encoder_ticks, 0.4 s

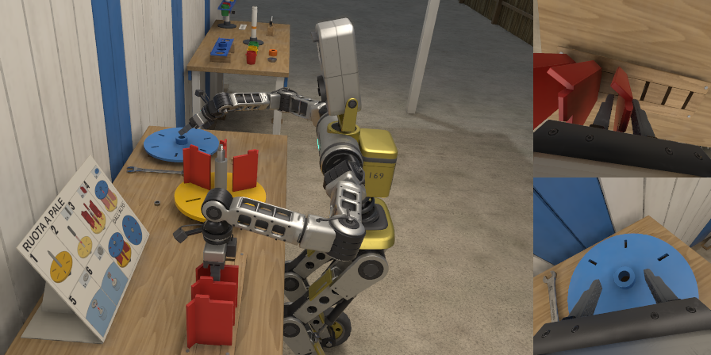R joints 73 59 -69 98 -139 73 61, 600 -361 950, 70 -25 -67, -34 -94 0, 74. L joints 137 86 -125 93 -87 101 6, 367 509 961, 0 0 -100, 0 -100 0, 30. Torso joints 341. Base. Camera 251 1418 1766, 1 -87 -50, -100 -5 6
2882,2714,1267,3167,470,2873,2746,74,3604,3027,620,3101,1062,3196,2113,30,341,0,0,2048

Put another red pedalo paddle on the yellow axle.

2882,2714,1267,3167,470,2873,2745,74,3604,3027,620,3101,1062,3196,2113,0,341,0,0,2048
